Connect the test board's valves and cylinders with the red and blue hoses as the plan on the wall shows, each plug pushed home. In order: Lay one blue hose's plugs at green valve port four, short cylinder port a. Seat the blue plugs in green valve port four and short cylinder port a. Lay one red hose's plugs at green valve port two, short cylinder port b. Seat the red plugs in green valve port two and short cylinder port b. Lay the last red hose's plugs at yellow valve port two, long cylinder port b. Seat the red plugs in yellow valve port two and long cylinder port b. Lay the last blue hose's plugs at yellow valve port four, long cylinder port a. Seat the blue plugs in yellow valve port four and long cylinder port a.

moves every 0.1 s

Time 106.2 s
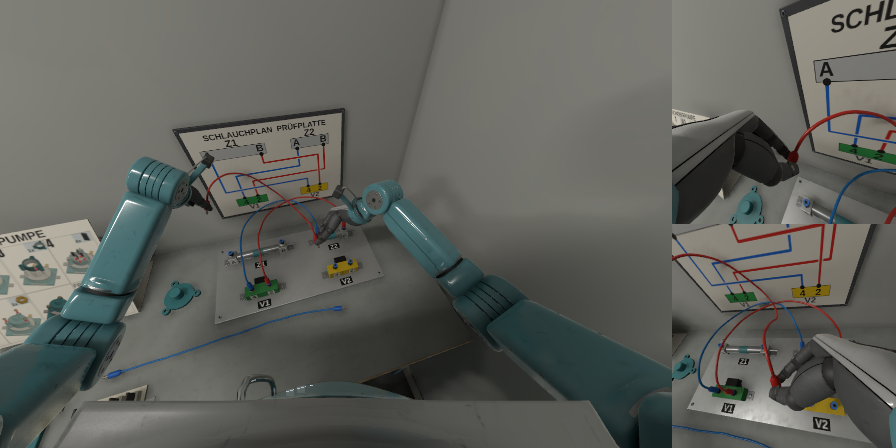C549 R487620341437565458488545589002t515535624i516559626m506545562e563591281 L410603355520592533590496456002t515465624i516443626m507455562e401591267 E500549

hold
hold
hold
hold
R506504500500501501500 L502502511500498501500
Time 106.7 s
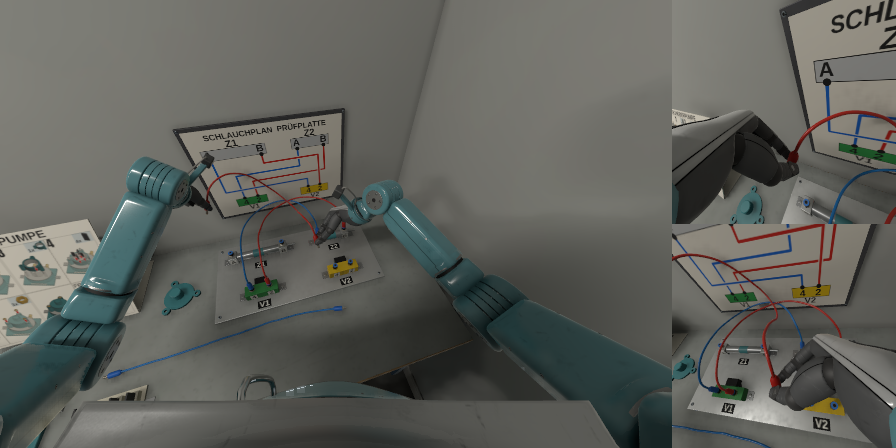C549 R487620341437565458488545589002t515535624i516559626m506545562e563591281 L410603355520592533590496456002t515465624i516443626m507455562e401591267 E500549

R513509500501503502500 L505506521502496501500
R520513501505504503500e520509486 L517514517506495500500
R523513502508504505500e525510482 L529521505509494498500
R522512501510504505500 L536524491511495497500
R520509502510503505500 L539524481512496497500
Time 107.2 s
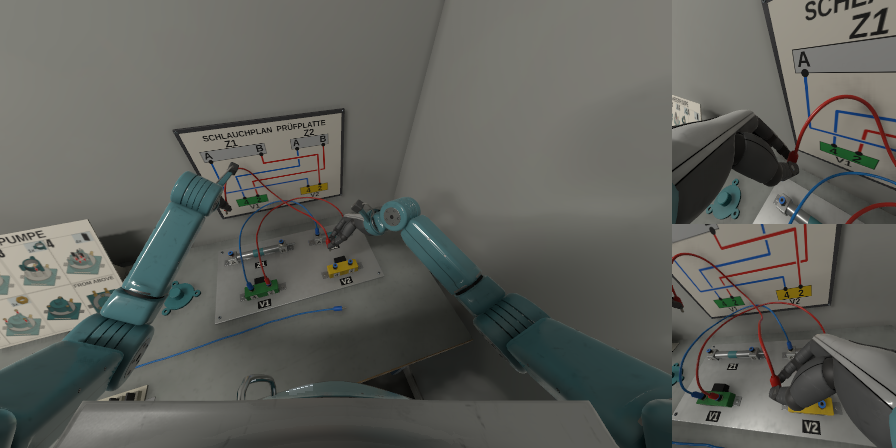C549 R495625341431565467491537592002t515535624i516559626m506545562e573596273 L419610361518588543593499464002t515465624i516443626m507455562e410596266 E500549

R518508502510502504500 L539524477512497497500
R518508502510502504500 L538524476512497496500e515520468
R517508502511502504500 L538524476512497496500e515517468
R517509502511502505500 L538526478512497496500e519515470
R517513503511502505500 L537530487513497496500e522512476
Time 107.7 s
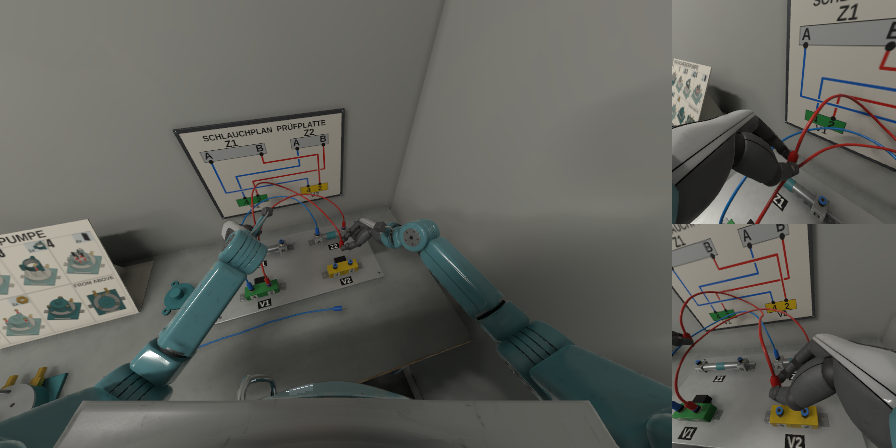C549 R505630343424564485493515599002t515535624i516559626m506545562e580600264 L442623349520574565595500470002t515465624i516443626m507455562e420607249 E500549

R517518503511502504500 L534534498513497496500e522508486
R514520502509502503500 L523532513510498497500e512501506
R510519501506502503500 L510528525507499498500e506496520
R505516501503501502500 L500520530
R502513501 L496513526502500499500
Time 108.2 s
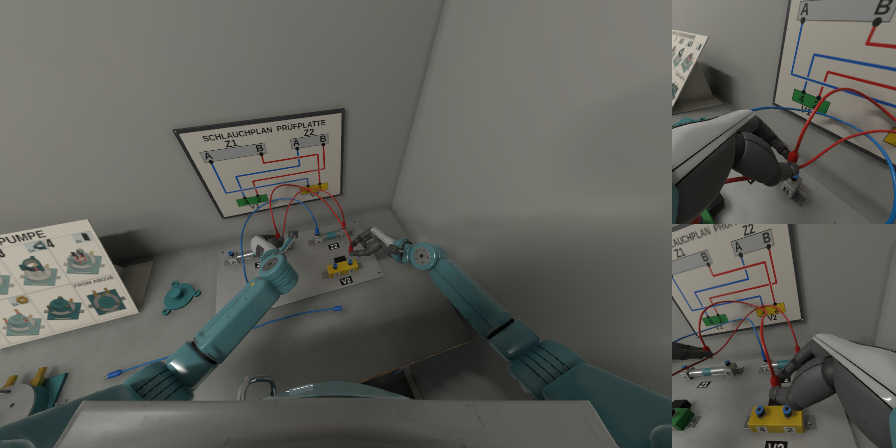C549 R512638345421561496495501600002t515535624i516559626m506545562e582602258 L452637355521561576596501473002t515465624i516443626m507455562e427607252 E500549

R501509500501500500500 L495508520
R500506500 L496505515
L497503508
hold
L499500500
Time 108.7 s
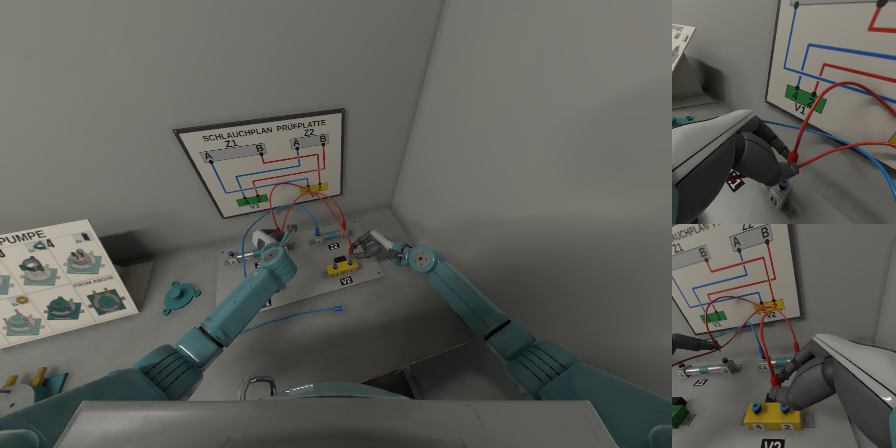C549 R512642345420560496495500600002t515535624i516559626m506545562e581602258 L450641363521560577596500473002t515465624i516443626m507455562e429606257 E500549

R500500499
hold
hold
hold
hold
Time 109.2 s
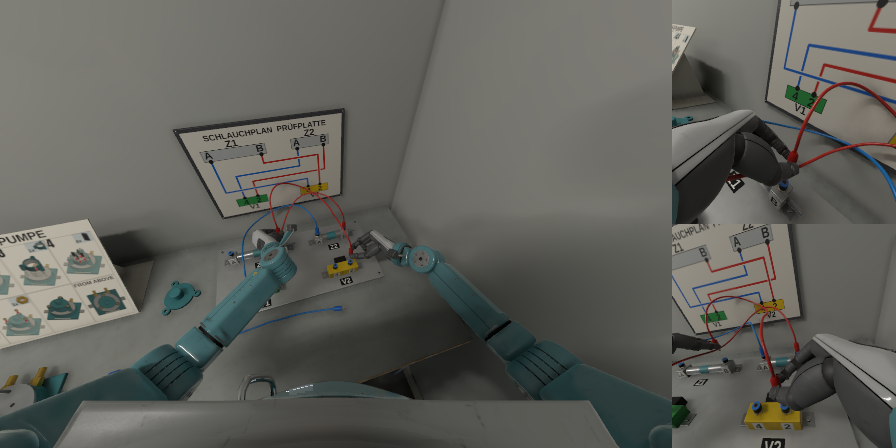C549 R512642345420560496495500600002t515535624i516559626m506545562e581602258 L450641363521560577596500473002t515465624i516443626m507455562e428606257 E500549

hold
hold
R500504501501499501500 L500505500498499499500
R501508501503499501500 L500509500497499498500
R501510501504499501500 L500511501496500498500
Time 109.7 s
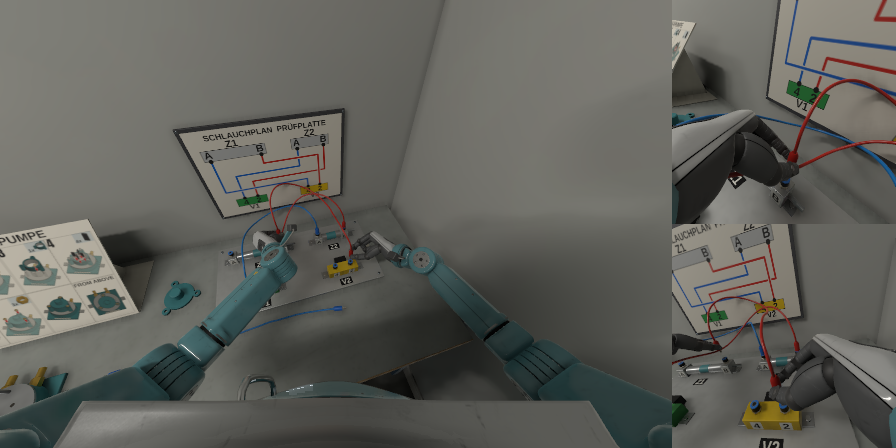C549 R512644345420560497494497600002t515535624i516559626m506545562e581602258 L450643363522562575596498474002t515465624i516443626m507455562e429606258 E500549

R501510501503499501500 L499511500496500499500
R500509500 L499509500
R500508500501500500500 L500508500
R500507500 L501506500
R500505500 L501505500
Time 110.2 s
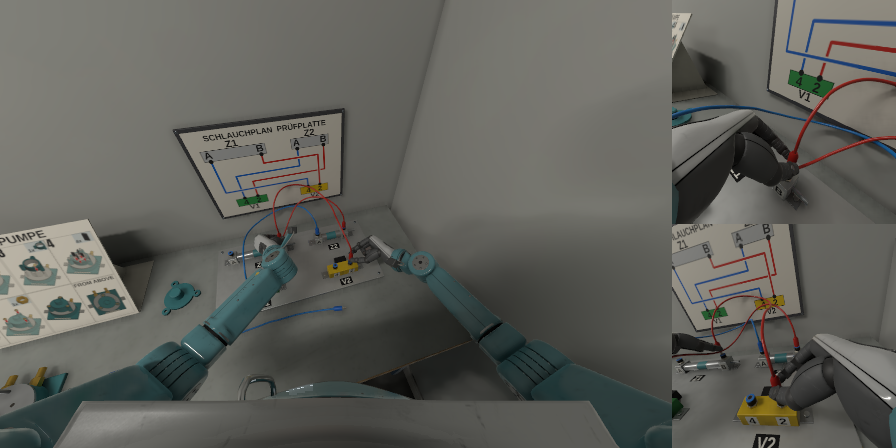C549 R512649345420559498494495600002t515535624i516559626m506545562e578603258 L450648363522564573596497474002t515465624i516443626m507455562e430606258 E500549

R500504500 L500504500
R500504500 L500504500
R500503500 L500503500
R500503500 L500503500
Rt500510497i502488496
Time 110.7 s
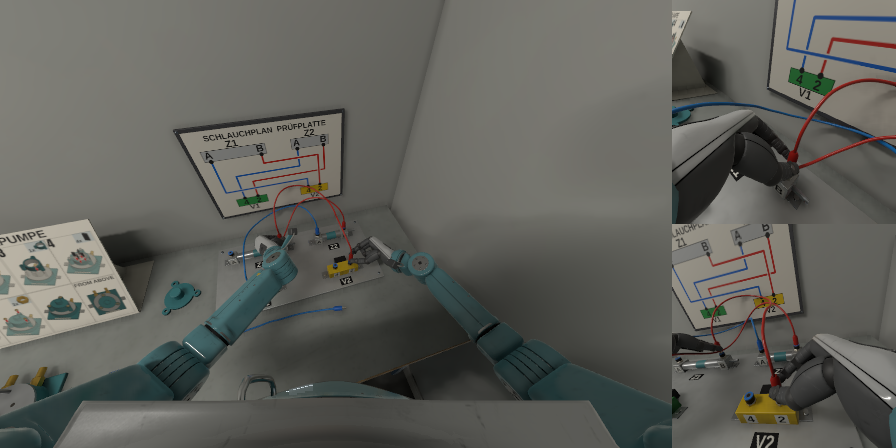C549 R512650346419559498494495600002t516535624i516559626m506545562e577603258 L450649364522564574596497474001t516465624i516442626m507455562e431606259 E500549

Rt500511497i503486495
Rt500513496i503484494
Rt500515495i503483494
Rt500518494i502482493
Rt501520493i503481492
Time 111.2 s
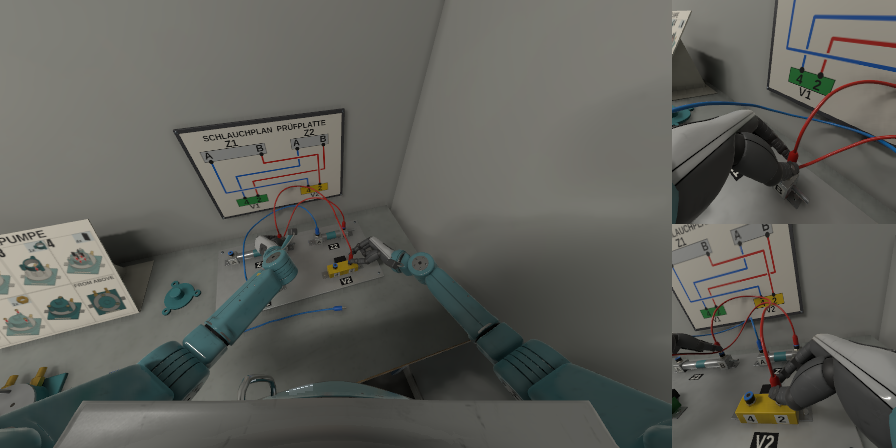C549 R512650346419559498494495600002t516535624i516558626m506545562e577603258 L450649364522564574596497474001t516465624i516442626m507455562e431606259 E500549

hold
Rt500519493
Rt501518493
hold
hold
